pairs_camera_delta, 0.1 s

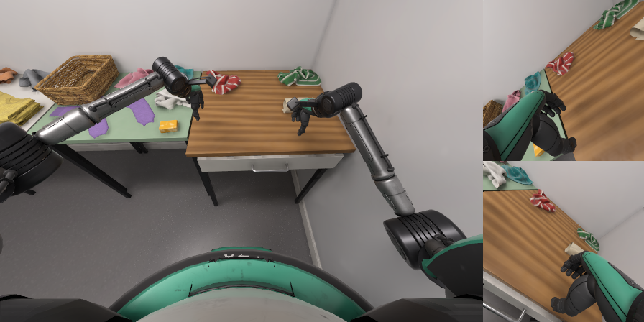R 206 -131 592, -1 52 85, -7 -85 52, 52, tips 15 13 125, 21 80 125, 4 80 125, -13 80 122, -27 83 110. L -166 -195 629, 1 56 83, -1 83 -56, 56, tips 15 -11 124, 21 -82 125, 4 -83 125, -13 -83 122, -27 -84 109. Base. Head 0 52. Camera 1348, 0 -57 -82

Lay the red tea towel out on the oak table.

R: position x=+0 y=+0 z=+0 grip=-1 thumb thumb_x=+0 thumb_y=+0 thumb_z=+0 middle middle_x=+0 middle_y=+0 middle_z=+0 ring ring_x=+0 ring_y=+0 ring_z=+0 | L: position x=+0 y=+0 z=+0 rotation rx=-0.1 ry=+0.0 rz=+0.0 grip=+1 thumb thumb_x=+0 thumb_y=+0 thumb_z=+0 index index_x=+0 index_y=+0 index_z=+0 middle middle_x=+0 middle_y=+0 middle_z=+0 ring ring_x=+0 ring_y=+0 ring_z=+0 little little_x=+0 little_y=+0 little_z=+0 | base forward=+24 left=+0 turn_left=+0.0
